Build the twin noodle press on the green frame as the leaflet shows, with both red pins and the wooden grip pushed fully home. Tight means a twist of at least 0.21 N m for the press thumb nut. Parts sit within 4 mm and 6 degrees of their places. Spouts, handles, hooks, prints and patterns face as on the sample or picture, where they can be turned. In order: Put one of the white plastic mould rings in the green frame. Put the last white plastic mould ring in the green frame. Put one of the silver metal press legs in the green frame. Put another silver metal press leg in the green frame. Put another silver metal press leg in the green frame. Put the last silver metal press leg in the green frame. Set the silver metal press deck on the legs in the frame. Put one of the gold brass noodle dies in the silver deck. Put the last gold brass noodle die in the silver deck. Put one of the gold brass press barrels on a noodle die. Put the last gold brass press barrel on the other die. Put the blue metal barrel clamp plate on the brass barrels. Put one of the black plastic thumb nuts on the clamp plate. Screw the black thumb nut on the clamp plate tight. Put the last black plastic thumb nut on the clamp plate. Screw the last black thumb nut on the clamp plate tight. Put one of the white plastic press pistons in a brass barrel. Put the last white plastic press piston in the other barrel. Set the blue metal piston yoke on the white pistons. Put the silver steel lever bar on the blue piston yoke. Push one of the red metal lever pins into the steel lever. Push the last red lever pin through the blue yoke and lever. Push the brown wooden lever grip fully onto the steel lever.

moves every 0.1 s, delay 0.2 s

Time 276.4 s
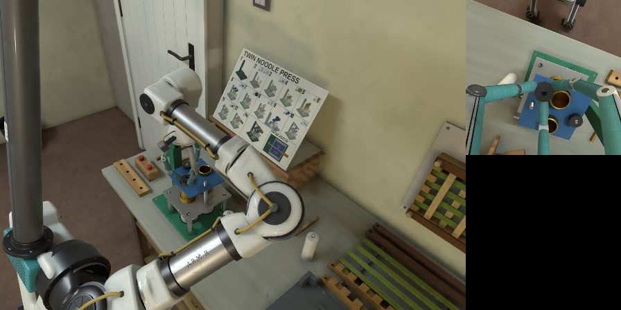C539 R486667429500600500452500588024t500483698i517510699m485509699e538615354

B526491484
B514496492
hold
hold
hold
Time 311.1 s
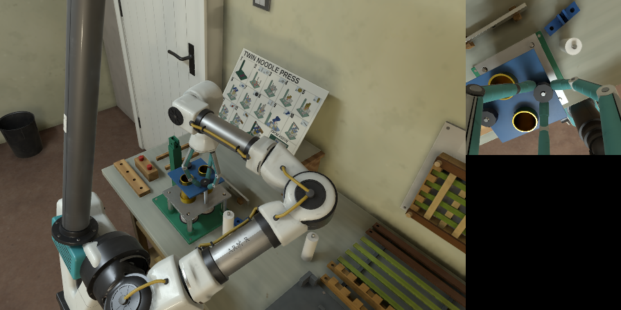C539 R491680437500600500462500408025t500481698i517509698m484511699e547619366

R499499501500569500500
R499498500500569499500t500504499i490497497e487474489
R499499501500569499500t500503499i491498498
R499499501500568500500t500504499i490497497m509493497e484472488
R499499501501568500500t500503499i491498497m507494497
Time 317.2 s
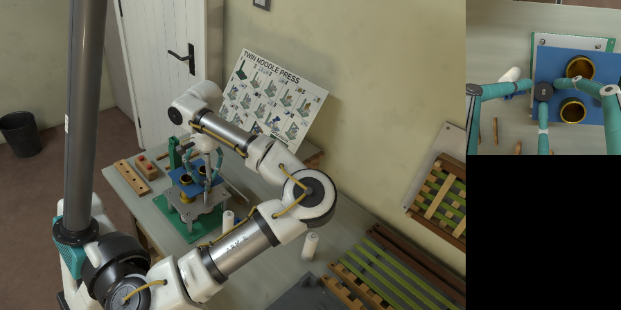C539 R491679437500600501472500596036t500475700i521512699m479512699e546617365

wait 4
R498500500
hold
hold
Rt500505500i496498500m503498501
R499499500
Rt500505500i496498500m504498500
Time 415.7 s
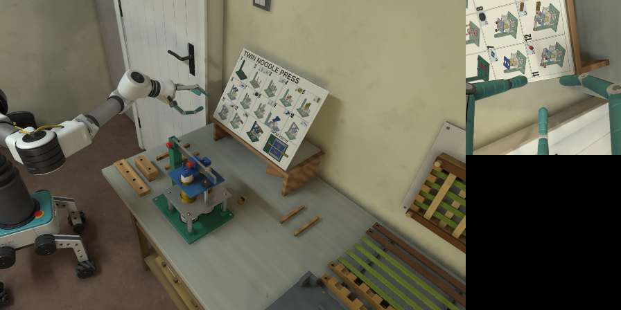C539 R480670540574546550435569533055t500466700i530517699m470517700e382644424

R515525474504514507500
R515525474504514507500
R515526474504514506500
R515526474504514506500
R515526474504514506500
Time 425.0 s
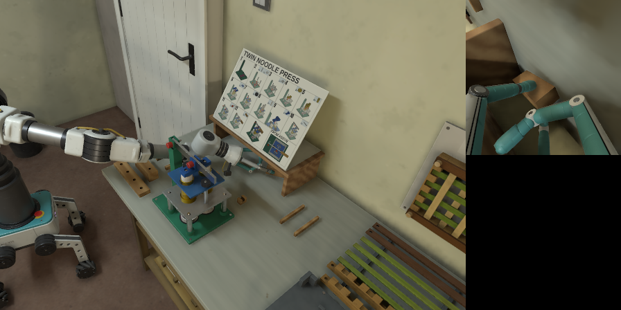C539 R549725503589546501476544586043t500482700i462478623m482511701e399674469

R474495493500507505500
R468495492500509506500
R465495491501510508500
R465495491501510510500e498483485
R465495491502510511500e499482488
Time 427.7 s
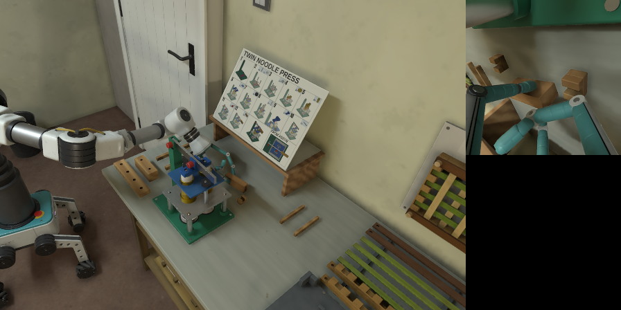C539 R508724488565571471504535594042t500482699i462478623m482510701e395658446

Rm496503500
Rm496503500
Rt500496500m496503500
Rt500495500m497502499
Rt500495500m497502499
Rt500494500m497502499
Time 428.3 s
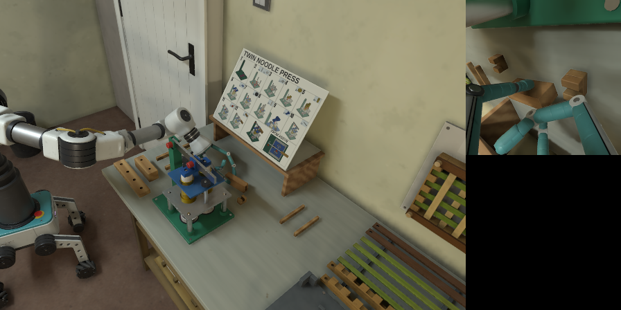C539 R508725488565571471504535594050t500477699i462478623m477513701e395658446

Rt500494500m496503499
Rt500494500m495503500
Rt500494500m495503500
Rt500495500
hold
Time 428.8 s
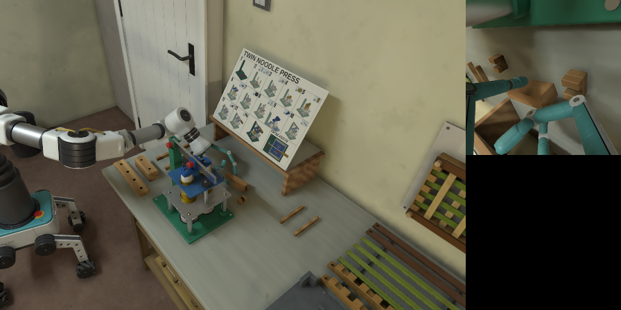C539 R508725488565571471504535594062t500466699i462478623m470517700e395658446

hold
hold
R499490500
R499480500
R499469500
R498465501
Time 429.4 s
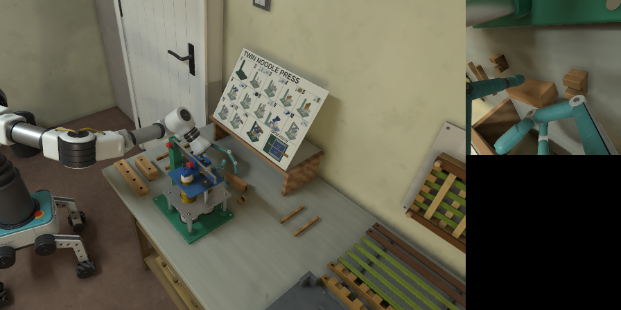C539 R508723488565571471504535594067t500462699i462478623m468519700e395658446

R498466501
R498471501
R498480500
hold
hold
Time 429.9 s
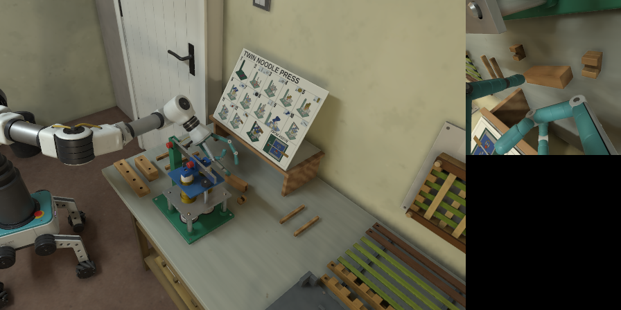C539 R508710488565571471504535594067t500462699i462478623m468519700e394654445

hold
hold
R495493506502502500500i544526566
R490488513504504500500t500497500i570541576m497502500e503494507
R483479524508508500500i563537554
R477473532511511499500i536521514
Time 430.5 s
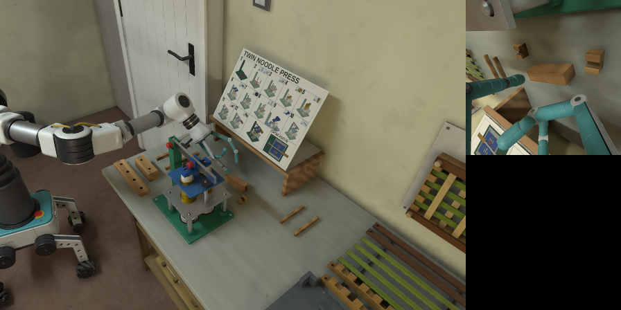C539 R508709489564571471504535594062t500462699i468481645m468519700e394653445

R473467538513513499500t500499500
R471466540513514500500
R471466540513514500500e505486520
R471468540513515500500e504486520
R471471538514515500500
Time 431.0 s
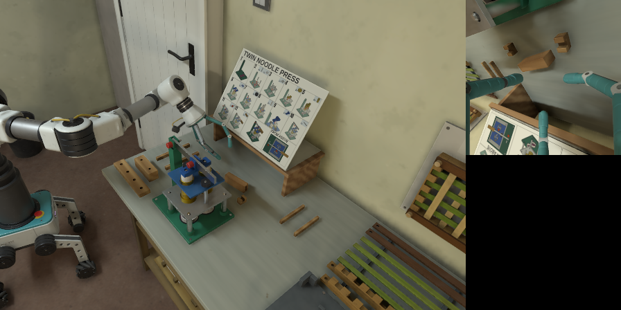C539 R497698503560575473520518596069t500459699i536520700m465520700e396647451

R473474537513515500500
R476481533513515500500
R479488529512515501500
R484497521510513501500
R490503513507509501500
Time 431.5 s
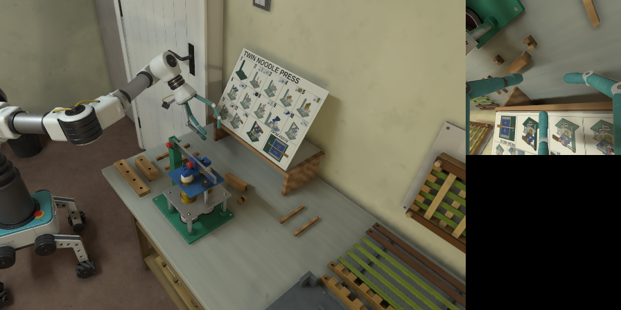C539 R486688518554581476541500591069t500459699i536520700m465521700e397643459

R494504506504505500500
R497502503
hold
hold
hold
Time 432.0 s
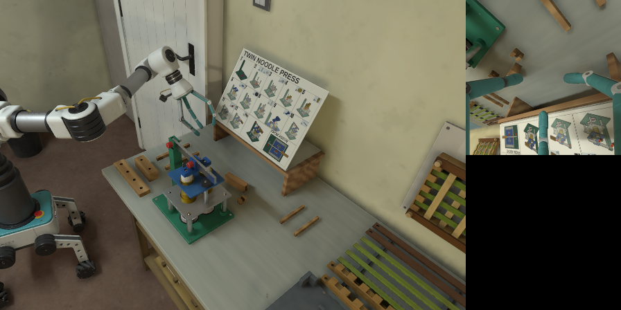C539 R482689522551583477550493586069t500459699i536520700m465521700e398644461

B500499500
B501496501
B501490502
B501484502
B502479503
B503474504
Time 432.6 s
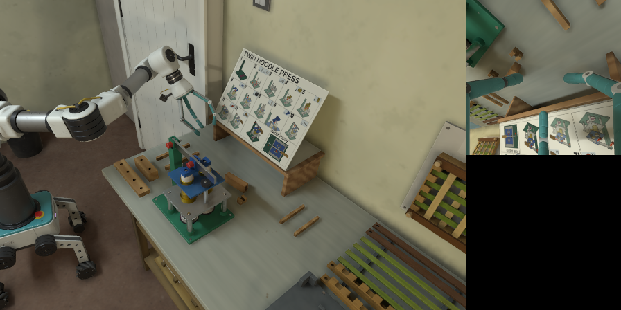C539 R483689522551583477550493587069t500459699i536520700m465521700e399644460

B504469505
B504465506
B505461506
B505457507
B506452507
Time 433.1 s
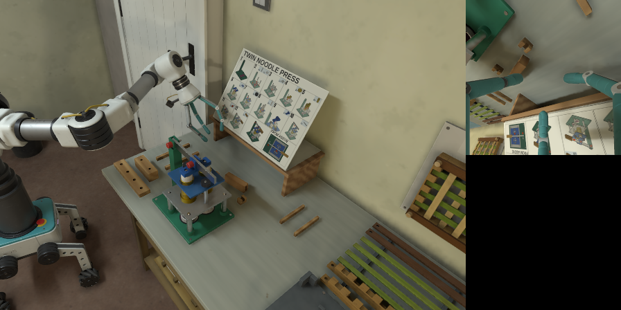C539 R491689512551583478548493587069t500459699i536520700m465521700e408644449

B506448508
B506444509
B507441509
B507438509
B508436510
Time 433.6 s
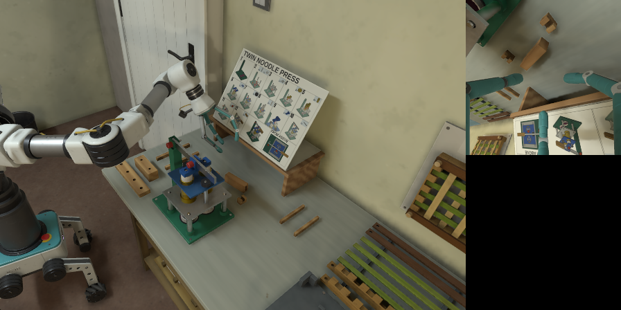C539 R506689496552583480546493589069t500459699i536520700m465521700e425644431

B508433511
B508431511
B508430511
B509428511
B509427511
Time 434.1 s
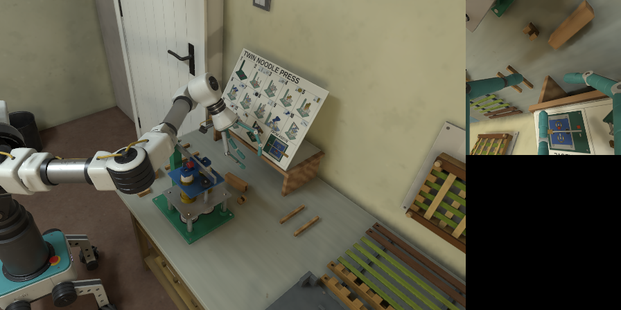C539 R527689476553583482542493590069t500459699i536520700m465521700e448644407

B509427512
B509427512
B509427511
B508427511
B508428511
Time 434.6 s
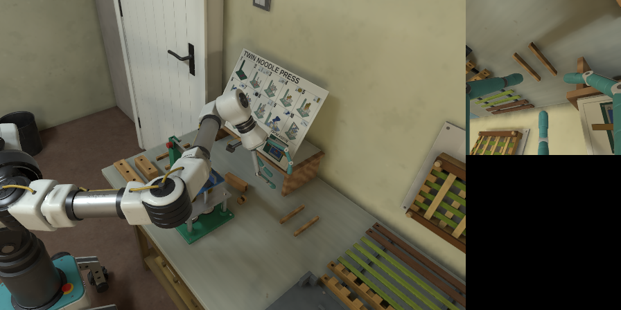C539 R553689452553583484538493592069t500459699i536520700m465521700e481644377

B508430511
B509432511
B508433511
B508436510
B507439509
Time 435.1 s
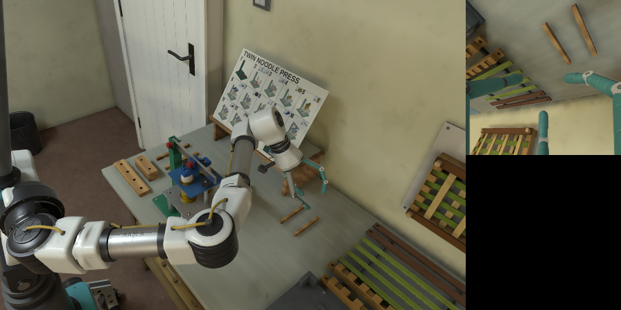C539 R575689434554583486534493594069t500459699i536520700m465521700e502644359

B507442509
B506445509
B506448508
B506452507
B505457507
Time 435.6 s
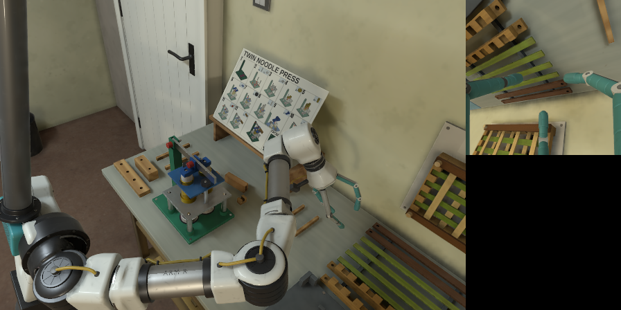C539 R596689418554583488531493595069t500459699i536520700m465521700e526644340

B504461506
B504466505
B504470505
B503475504
B502480503
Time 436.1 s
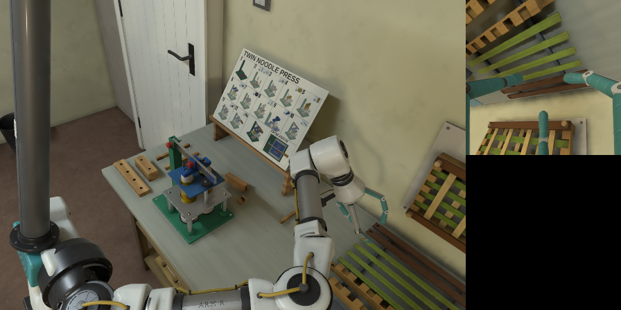C539 R611689407555583490528493596069t500459699i536520700m465521700e543644328

B501486502
B501491502
hold
hold
hold
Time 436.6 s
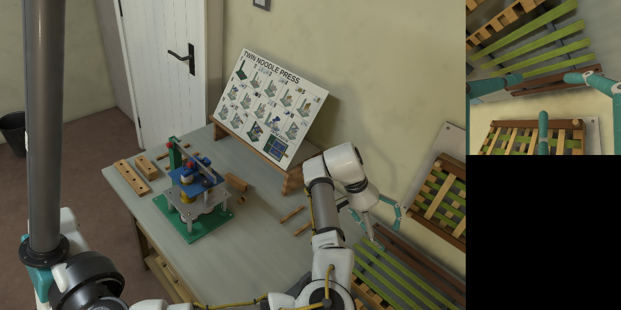C539 R618689402555583490527493596069t500459699i536520700m465521700e551644323

hold
hold
hold
hold
hold
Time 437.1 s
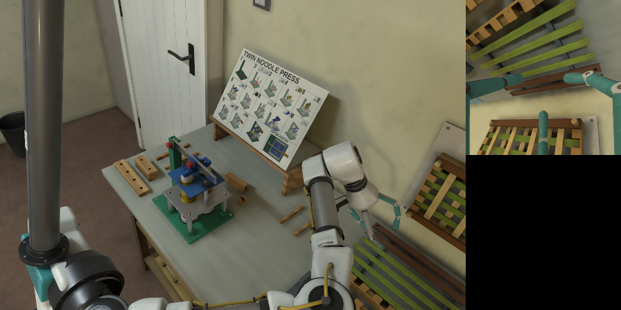C539 R617689403555583490527493596069t500459699i536520700m465521700e551644323

hold
R492499504502503500500
R484500508504506501500
R472501515507511502500
R463502520510514503500
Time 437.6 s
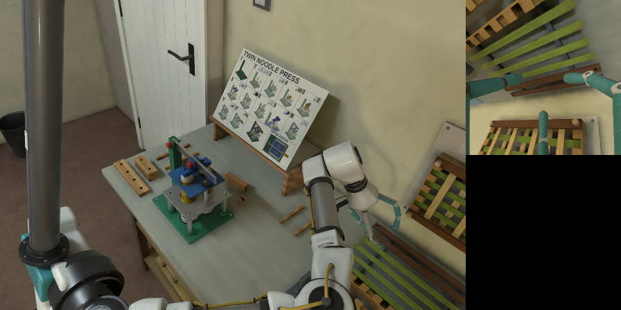C539 R617689403555583490529492595069t500459699i536520700m465521700e551644322

R456503525511517504500
R454504526512519504500e499503518
R453504527512519505500e499502519
R454504527512519505500e498500518
R454504527511520505500e497494520
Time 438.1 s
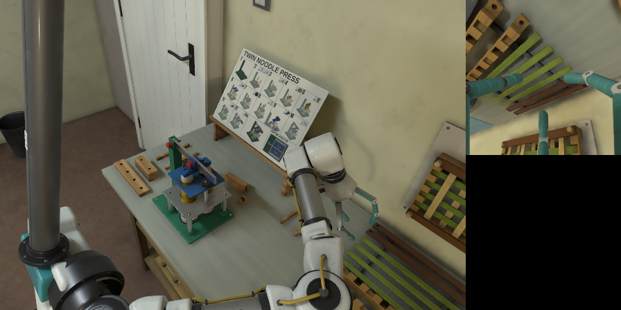C539 R600692411548587491550481585069t500459699i536520700m465521700e551645328

R455503528511520505500e496491521
R455503529510520505500e494484522
R455504529510520505500e493485522
R456504530510521505500
R456504531510521505500
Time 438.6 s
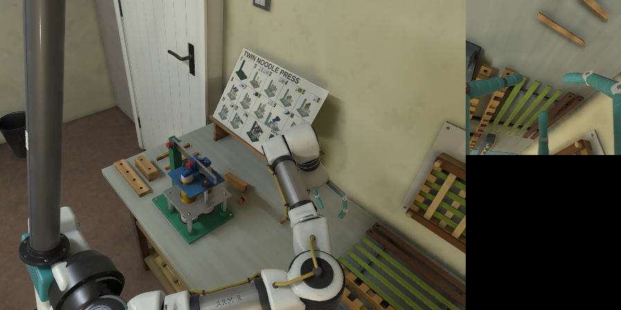C539 R581694423539592493573474564069t500459699i536520700m465521700e549642336

R458505532509521505500
R458505533508521506500
R459504533508521506500e491502532
R459504534508522505500
R460503535508522505500
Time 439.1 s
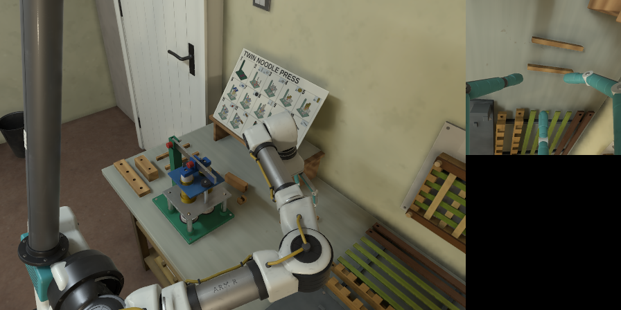C539 R562697435530595494590474535069t500459699i536520700m465521700e545640347

R461504537507522505500
R462505538507522506500
R463505540506522506500
R465505541506522506500e481505537
R466505542506522506500e479504537
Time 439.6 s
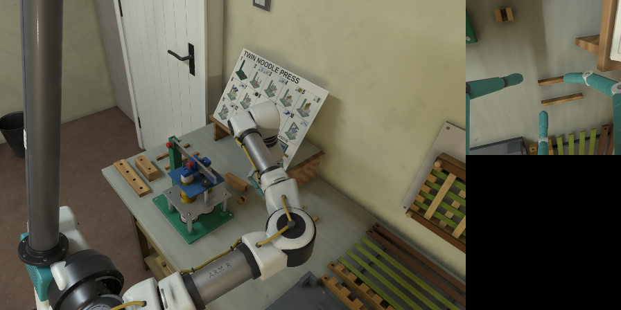C539 R544699452519598496598481499069t500459699i536520700m465521700e538642364

R466506541505522506500e478505535
R467506540505522506500e477506535
R468508539504522506500
R470510538504522506500
R472514535503523506500
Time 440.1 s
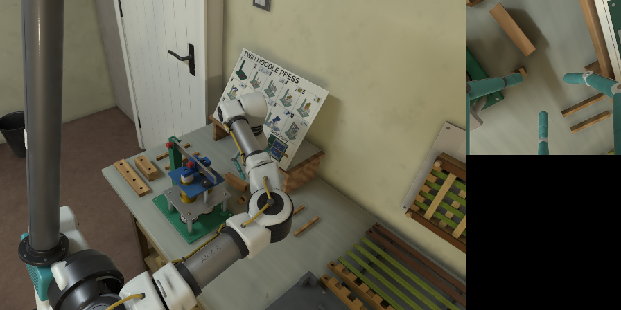C539 R530702467510599498595490469069t500459699i536520700m465521700e531643376

R476517531503522506500
R482518522502518505500
R488516513502513503500
R494511506501508502500
hold
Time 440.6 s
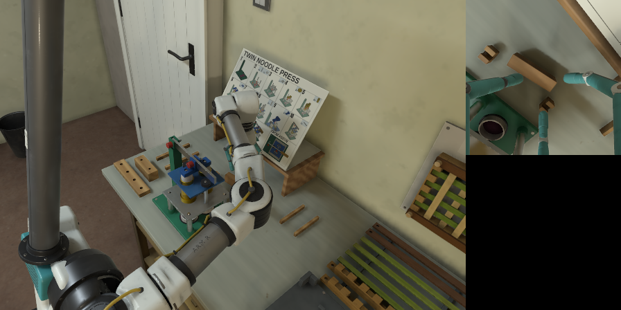C539 R519709480501600499581499441069t500459699i536520700m465521700e520648389

hold
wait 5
R499500499
hold
hold
hold
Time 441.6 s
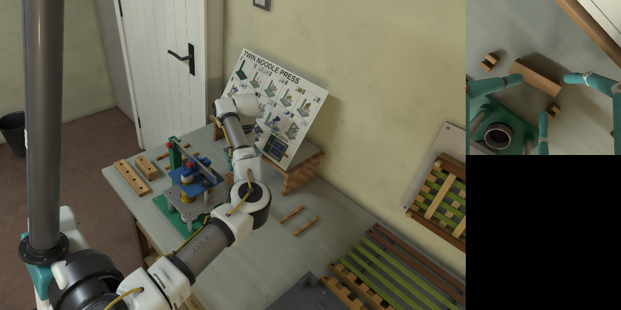C539 R519711481500600500579500438069t500459699i536520700m465521700e520649389

Rt500491501i494497500m505497500
hold
Rt500491500i494497500m505497500
Rt500491500i496497500m505497500
Rt500491500i497498500
